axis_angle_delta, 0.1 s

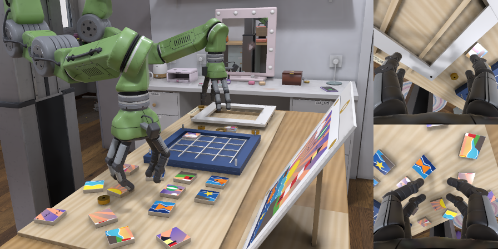R 496 -380 81, 0 1 -100, -58 -81 -1, 43, tips 18 -30 147, 18 30 146, -18 30 147, -18 -30 147. L 454 277 85, 0 0 -100, 64 -77 0, 126, tips 18 74 147, 18 -74 147, -18 -74 147, -18 74 147. Base. Camera 847 -983 400, -36 89 -29, 93 37 -3

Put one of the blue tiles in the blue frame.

right position: 0.8 -6.6 -0.7; rotation: -0.13 -0.04 -0.99 5.0; gripper: 4.3; thumb: 0.0 0.0 0.0; index: 0.0 0.0 0.0; middle: 0.0 0.0 0.0; ring: 0.0 0.0 0.0
left position: 0.0 0.0 0.0; rotation: 0.63 0.77 -0.01 0.1
base: 0.0 0.0 0.0
